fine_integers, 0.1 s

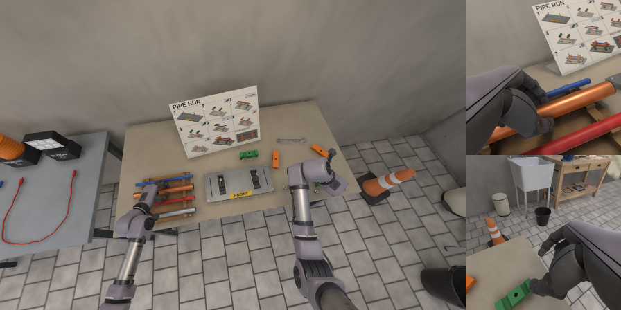R 469 -414 152, 44 -25 -86, -63 -77 -10, 26, tips 15 18 124, 23 75 126, 5 44 74, -11 41 66, -27 38 59. L 452 314 31, 35 -36 -87, -94 -16 -31, 21, tips 15 -29 124, 22 -66 125, 5 -65 125, -11 -40 63, -27 -38 57. Base. Head 0 63. Camera 223 0 853, 45 0 -89, 0 -100 0
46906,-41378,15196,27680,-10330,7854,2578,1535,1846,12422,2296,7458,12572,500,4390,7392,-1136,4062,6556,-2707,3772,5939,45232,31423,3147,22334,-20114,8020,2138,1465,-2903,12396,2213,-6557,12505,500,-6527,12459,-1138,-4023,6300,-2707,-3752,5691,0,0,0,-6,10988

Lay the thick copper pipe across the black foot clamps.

46916,-41365,15201,27680,-10331,7856,2565,1486,1797,12422,2333,7535,12569,500,4385,7333,-1156,4055,6505,-2736,3786,5920,45240,31440,6261,22594,-19905,8039,659,1800,-5464,11443,2115,-5138,12041,500,-5397,11994,-1136,-4023,6085,-2707,-3751,5500,-11,-3,-1,-10,10988
